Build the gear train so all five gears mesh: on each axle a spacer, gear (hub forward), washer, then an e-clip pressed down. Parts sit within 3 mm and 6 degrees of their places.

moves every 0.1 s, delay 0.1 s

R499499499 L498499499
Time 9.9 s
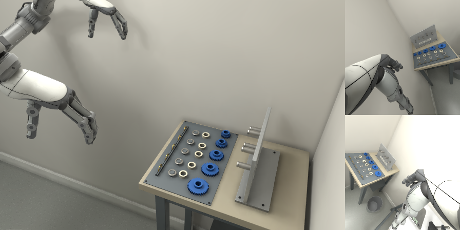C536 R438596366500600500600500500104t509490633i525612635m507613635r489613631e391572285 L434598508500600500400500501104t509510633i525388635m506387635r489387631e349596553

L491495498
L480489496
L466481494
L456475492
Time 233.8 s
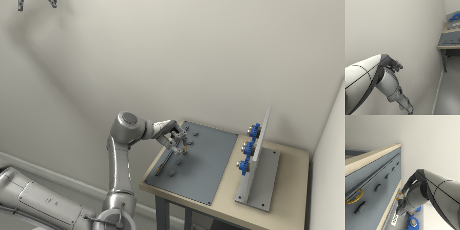C536 R506672438577556470536500593010t517533622i518569624m507548569r489545562e458659344 L363580540500600500413500450104t509510633i525388635m506387635r489387631e280589551

R517489492t500504499
R518489492t500505499
R518489492500500499500t500505498
R518489493t500505498
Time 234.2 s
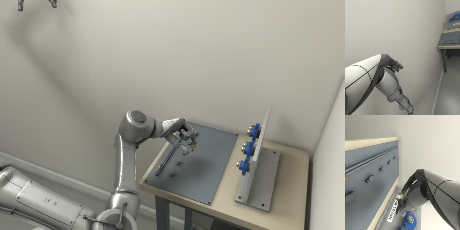C536 R514668435578555470536500593010t517533623i518569624m507548569r489546562e459655341 L363580540500600500413500450104t509510633i525388635m506387635r489387631e280589551

R517489493t500505498
R518489492t500505499
R518490491500500499500t500505499
R518490492t500505499
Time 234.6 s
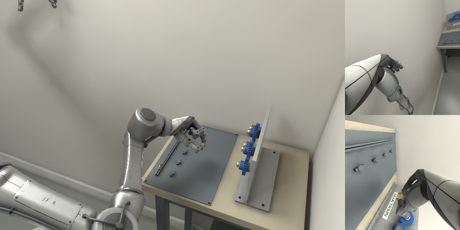C536 R521664432578555470537500593010t517533622i518569624m507548569r489546562e460651340 L363580540500600500413500450104t509510633i525388635m506387635r489387631e280589551

R518490492t500505498
R518489492t499505498
R518490492500500499500t499505498
R518490492t499505499
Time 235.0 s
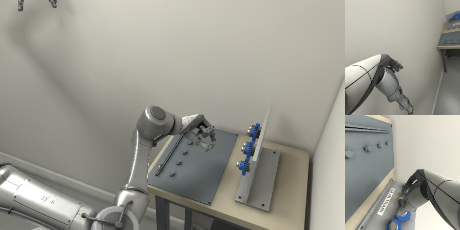C536 R529660429578554469537499593010t517533622i518569624m507548569r489546562e461647338 L363580540500600500413500450104t509510633i525388635m506387635r489387631e280589551

R518490492t499505499
R518490492500500499500t499505499
R518491492t499505498
R518491492t499505498e503490498
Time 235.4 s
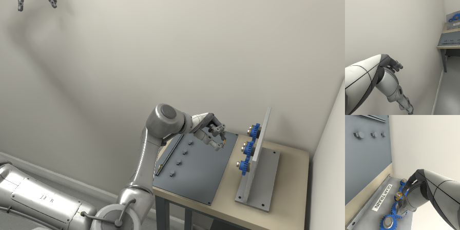C536 R537657427579553469537499593010t517533623i518569624m507548569r489546562e462644337 L363580540500600500413500450104t509510633i525388635m506387635r489387631e280589550

R518492492500499499500t499505498
R516492492t499505499
R514494493500500499500t499505499
R510496495t499505499
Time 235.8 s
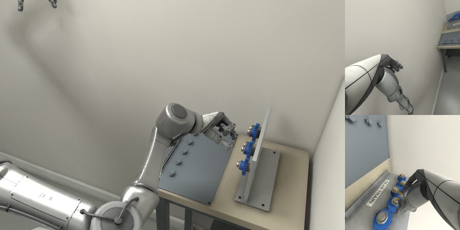C536 R544654424580552469536499593010t517533622i518569624m507548569r489546562e463640336 L363580540500600500413500450104t509510633i525388635m506387635r489387631e280589550

R506498496t499505498
R503498498t499505498
Rt499505498
R499499499t499505499
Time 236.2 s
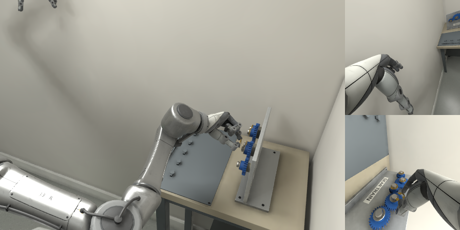C536 R547653422580552469536499593010t517533622i518569624m507548569r489546562e464640336 L363580539500600500413500450104t509510633i525388635m506387635r489387631e280589550

Rt499505499
R500500498t499505498
R503500497501500504500t499505498
R507499496501500508500t499505498
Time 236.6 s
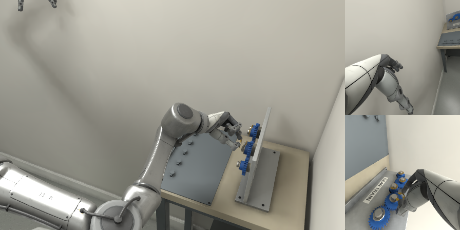C536 R547653422580552469536499593010t517533623i518569624m507548569r489546562e464640336 L363580539500600500413500450104t509510633i525388635m506387635r489387631e280589550

R507499496501500507500t499505498
R505499496t499505498
R503501496500500501500t499505499r500500499
R502501498t499505499
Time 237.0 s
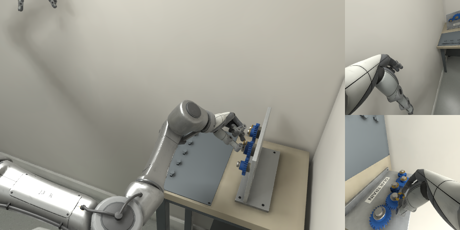C536 R550653421575558470536501593010t517533622i518569624m507548569r489546562e464637336 L363580540500600500413500450104t509510633i525388635m506387635r489387631e280589550

R500504499t499505499
R499506499t499505498
R499507499t499505498
R499506499t499504499
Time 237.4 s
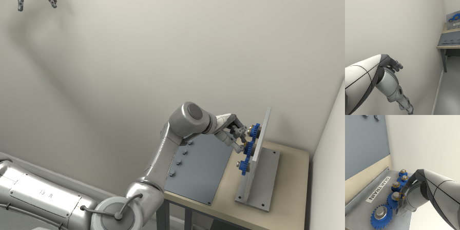C536 R551655421575559470536501593010t517533622i518569624m507548569r489546561e464638336 L363580540500600500413500450104t509510633i525388635m506387635r489387631e280589550

R499504499t499504499
R499503499t499504499
Rt499505499i501494498
Rt499505499
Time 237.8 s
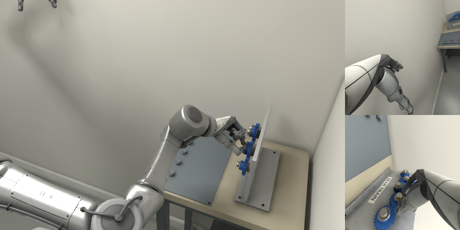C536 R551657421575558470536501593010t517533622i518569624m507548569r489546561e464639336 L363580540500600500413500450104t509510633i525388635m506387635r489387631e280589550

Rt499506498i502493497
Rt499507498i502492497m500500499r500501500
Rt499506498i501493497
Rt500502499i500498499r500499500
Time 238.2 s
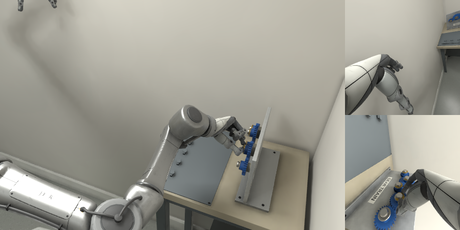C536 R551657421575558470536501593010t517533622i519569624m507548569r489546561e464639336 L363580540500600500413500450104t509510633i525388635m506387635r489387631e280589550

Rt500499500i499500500m500500501r500499500
R500501499i500501500
Rt500499500i500501500
R499500499t500498500i500502500
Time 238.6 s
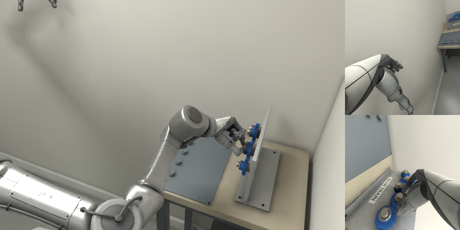C536 R551658421575559470536501593011t517532622i518570624m507548569r489545561e464639336 L363580540500600500413500450104t509510633i525388635m506387635r489387631e280589550

R497499499t499496500i499504500
R494499501t499493500i499506500m500499503r500499503
R489499503m500499506r500499506
R483501505m500499508r500499506
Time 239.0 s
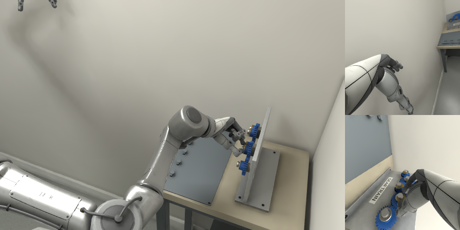C536 R550658421575559470536501593017t516528622i517574624m507548570r489545562e464639336 L363580539500600500413500450104t509510633i525388635m506387635r489387631e280589550

R478503505t500499500m500500506r500499506
R470507505m500500504
R463510505r500500503
R455513505
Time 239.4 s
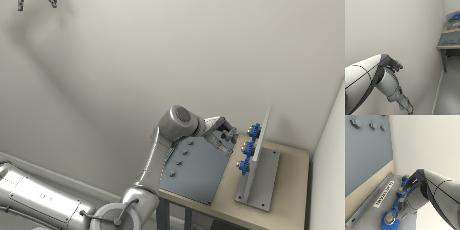C536 R541659424575558470536501593021t515525622i517576624m507547579r489543570e463642335 L363580540500600500413500450104t509510633i525388635m506387635r489387631e280589550

R450515506m500500501e493516496
R446518506e492518498
R444520506e491522501
R443522505500501500500e490525503
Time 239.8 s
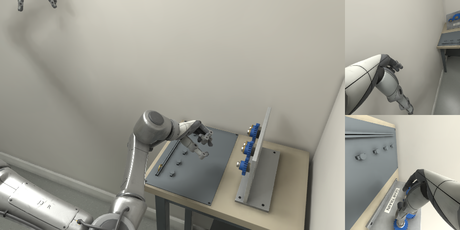C536 R522665426576558470536501593021t515525622i517576624m507547580r489544571e459649333 L363580539500600500413500450104t509510633i525388635m506387635r489387631e280589550

R444523505
R447522504500500499500
R450522504
R457521503
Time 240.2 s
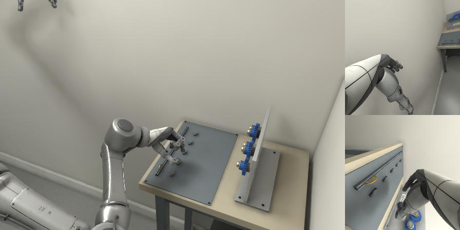C536 R499674429576558471536500593021t515525622i517576624m507547580r489544571e455659334 L363580540500600500413500450104t509510633i525388635m506387635r489387631e280589550

R464520503500501500500
R474518502
R482516501
R492508499
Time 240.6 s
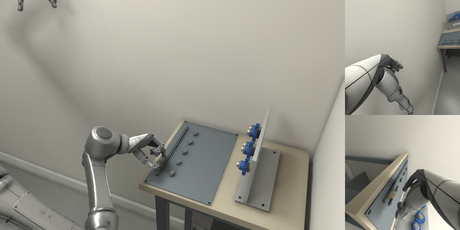C536 R484683430576558470536500593021t515525622i517576624m507547580r489544571e450669337 L363580540500600500413500450104t509510633i525388635m506387635r489387631e280589550

R497503499
hold
hold
R501504498t500502500i500498500e501497499
R502508498t500503499i500497499
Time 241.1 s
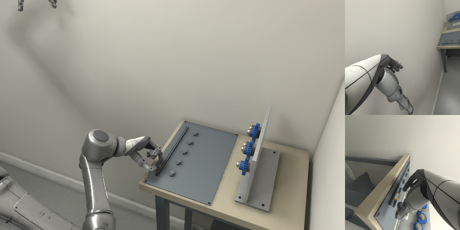C536 R482685430576558470537500593021t515525622i517576624m507547580r489544571e448670338 L363580540500600500413500450104t509510633i525388635m506387635r489387631e280589550

R502508498t500506499i501494498m500500498r500500498
R501507499t500501500i500499500m499500500r500499500
Rm500500501r500500501
Rm500500501r500500501
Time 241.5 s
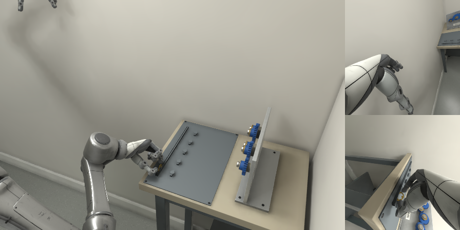C536 R483688430576558470537500593014t516529622i518572623m507547579r489544570e448670337 L363580540500600500413500450104t509510633i525388635m506387635r489387631e280589550

R499499499i500501500
hold
Rt500501500i500498500
Rt501505500i501495500
R499500499
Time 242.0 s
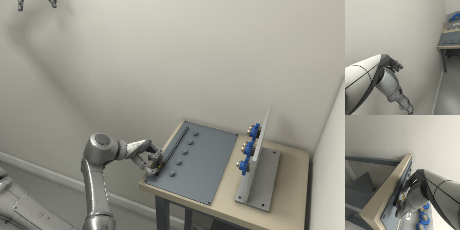C536 R483689430576558470537500593016t516528622i518573624m507547580r489544571e448670337 L363580540500600500413500450104t509510633i525388635m506387635r489387631e280589550

Rt501505500i501495500
Rt501504500i500495500
Rt500501500i500499500
Rt500504499i500496498m500500499r500500499
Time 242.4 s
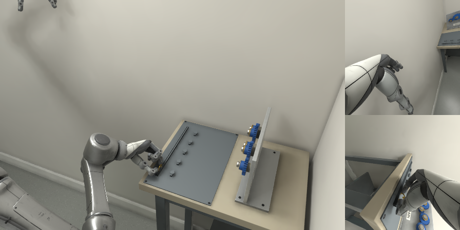C536 R483689430576558470537500593009t517532623i518569624m507547580r489544571e448671337 L363580540500600500413500450104t509510633i525388635m506387635r489387631e280589550

Rt500508497i501493496m500500496r500500497
Rt500505499i500495498r500500497
Ri501495498m500500497r500500497
Rm500500497r500500497
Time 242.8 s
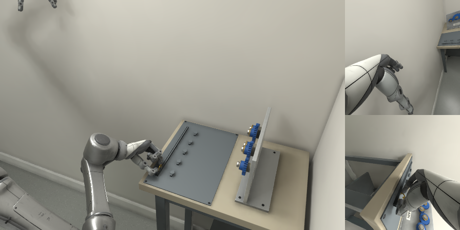C536 R483689430576558470537500593010t517532622i518569624m507547576r489544568e448671337 L363580540500600500413500450104t509510633i525388635m506387635r489387631e280589550

Rt500505498m500500497r500500497
R500499499t500505498m500500497r500500497
R500498499t500505498m500500497r500501497
R499497499
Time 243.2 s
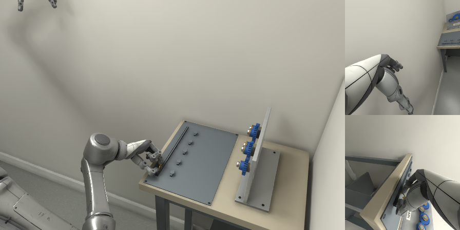C536 R483689430576558470537500593010t517532622i518569624m507547573r489544565e448671337 L363580540500600500413500450104t509510633i525388635m506387635r489387631e280589550

R499496499t500505498m500501498r500501498
R499495499
R500493499
R500492499
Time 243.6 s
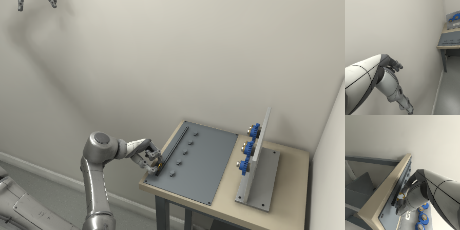C536 R483687430576558470537500593010t517532622i518569624m507548570r489545562e448670337 L363580540500600500413500450104t509510633i525388635m506387635r489387631e280589550

R500491498
R503490497500501500500
R508488496
R513488495500500499500
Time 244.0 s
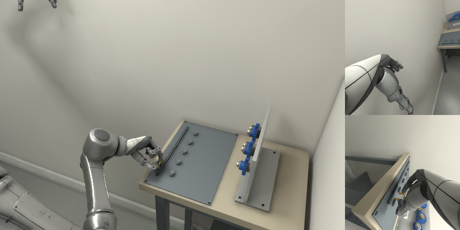C536 R484684430576558470537500593010t517532622i518569624m507548570r489545562e449669337 L363580540500600500413500450104t509510633i525388635m506387635r489387631e280589550

R516488494
R518488492500500499500
R519488492
R519489492500500499500
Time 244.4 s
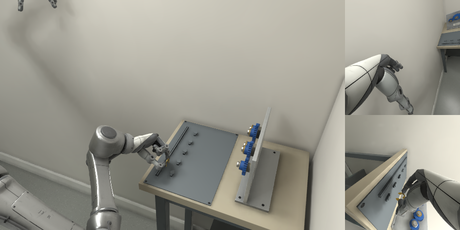C536 R490679428576557470537500593010t517532622i518569624m507548570r489545562e451665335 L363580540500600500413500450104t509510633i525388635m506387635r489387631e280589550

R519489493t500505499r500501500
R519489493
R519489492500500499500e506485492
R519490492
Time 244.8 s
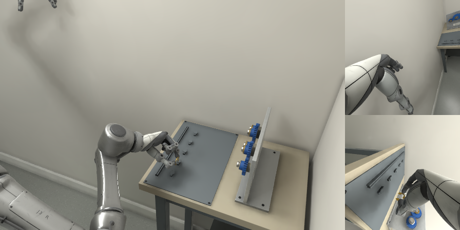C536 R499675425577556469537500593010t517532622i518569624m507548570r489546562e453660332 L363580540500600500413500450104t509510633i525388635m506387635r489387631e280589550

R519490492
R519490493
R520490493500500499500
R520490492
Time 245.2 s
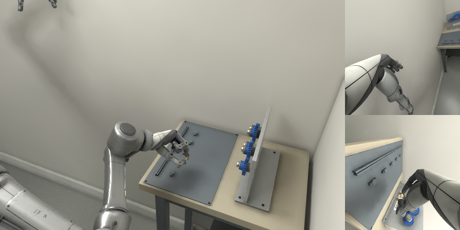C536 R507671422577556469537500593010t517532622i518569624m507548570r489546562e455655329 L363580540500600500413500450104t509510633i525388635m506387635r489387631e280589550

R519490492
R519490492
R519491493500499499500t500505499
R520491492t500505499
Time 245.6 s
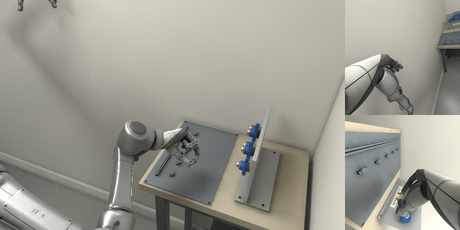C536 R515667420578555469537500593010t517532622i518569624m507548570r489546562e456651326 L363580539500600500413500450104t509510633i525388635m506387635r489387631e280589550

R519491492500500499500t500505498
R519491492t500505498
R519491493t500505498
R520491492t500505499
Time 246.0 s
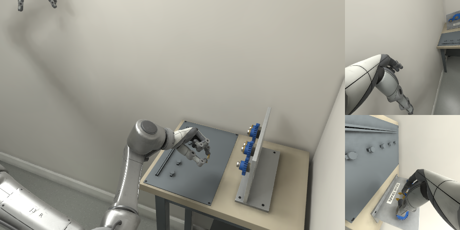C536 R523664417578554469537500593010t517532622i518569624m507548570r489546562e457647325 L363580539500600500413500450104t509510633i525388635m506387635r489387631e280589550

R520491492500500499500t500505499
R520492492t500505499
R519492492500500499500t500505498
R519492492t500505498
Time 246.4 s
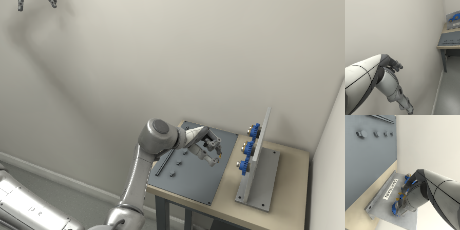C536 R532661414579553469537500593010t517532622i518569624m507548570r489546562e458644324 L363580539500600500413500450104t509510633i525388635m506387635r489387631e280589550

R519492492500499499500t500505498
R517493493t500505499
R515495494500500499500t499505499
R511496495t499505499
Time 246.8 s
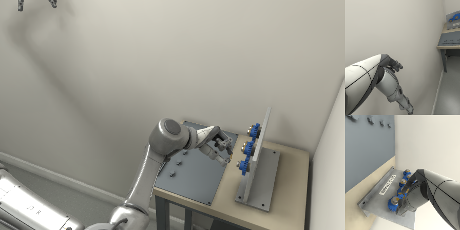C536 R539658411579553469536499593010t517532622i518569624m507548570r489546562e458641323 L363580539500600500413500450104t509510633i525388635m506387635r489387631e280589550

R507497496t499505498
Rt499505498
Rt499505498
Rt499505499
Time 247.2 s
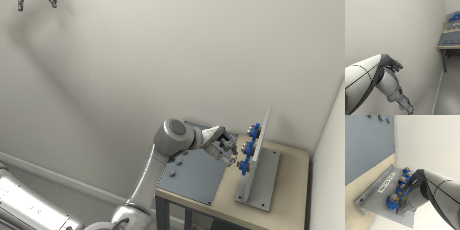C536 R542658410579552469537499593010t517532622i518569624m507548570r489546562e459640323 L363580539500600500413500450104t509510633i525388635m506387635r489387631e280589550

Rt499505499
R500500499t499505499
R503500498500499501500t499505498
R506500496t499505498e502493500
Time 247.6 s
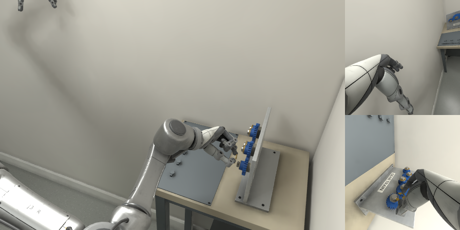C536 R542658410579552469537499593010t517532623i518569624m507548570r489546562e459640323 L363580539500600500413500450104t509510633i525388635m506387635r489387631e280589550

R507499496500499501500t499505498e502493500
R505500497500500501500t499505498
R503501498t499505498
R501502498t499505499
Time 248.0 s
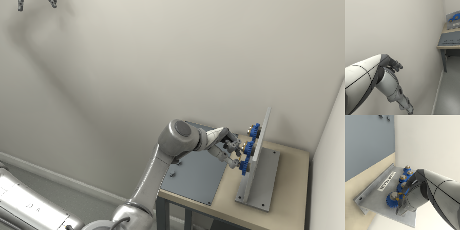C536 R545658409579554470536500593010t517532622i518569624m507548570r489546562e459638323 L363580539500600500413500450104t509510633i525388635m506387635r489387631e280589551

R500504499t499505499
R499506499t499505499
R499507499t499505498
R499506499t499505498
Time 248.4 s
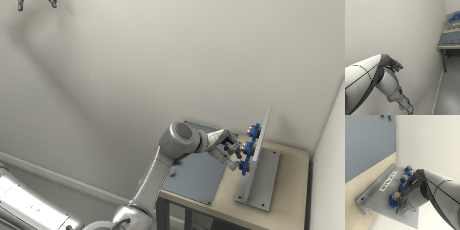C536 R545660409579554469536500593010t517532622i518569624m507548570r489546562e459639323 L363580539500600500413500450104t509510633i525388635m506387635r489387631e280589550

R499504499t499505498
R499502499t499505499
R499501499t499505499
Rt499505499
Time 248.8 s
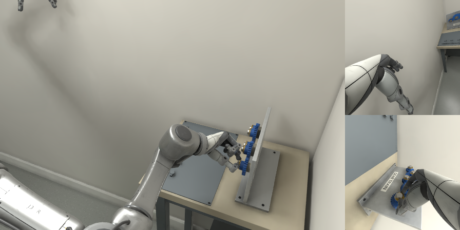C536 R545662409579554470536500593010t517533622i518569624m507548570r489546562e458640323 L363580539500600500413500450104t509510633i525388635m506387635r489387631e280589550

Rt499505498i501494498m500500499
Rt499507498i501493497r500500499
Rt499505498i501494498
R500501499t500502500i501498500
Rt500499500i500501500m500500501r500500501
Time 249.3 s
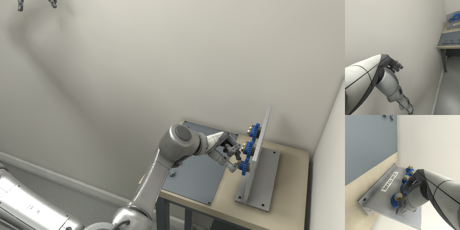C536 R545662409579554470536500593010t517533622i518569624m507548569r489546561e458640323 L363580539500600500413500450104t509510633i525388635m506387635r489387631e280589550

R500501499
Rt500499500i500501500
R499499499t500498500i500502500
R497499500t499496500i499504500
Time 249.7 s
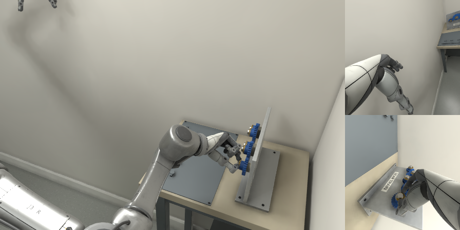C536 R545663409579554469536500593011t517532622i518570624m507548570r489546562e458641323 L363580539500600500413500450104t509510633i525388635m506387635r489387631e280589550

R494499502t499494500i499506500m500499503r500499502
R491498503m500499506r500499505
R490495502504499505500m500500507r500499506
R492491500509497510500m500500506r500499505
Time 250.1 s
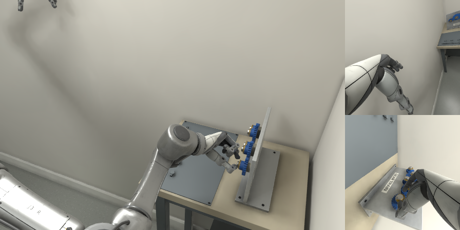C536 R544663410579554470536500593019t516526622i517576624m507547573r489545565e458641323 L363580539500600500413500450104t509510633i525388635m506387635r489387631e280589550

R496485498514496516500r500499504
R500481496517495520500m500500502
R503478494519494522500
R505478493520494523500
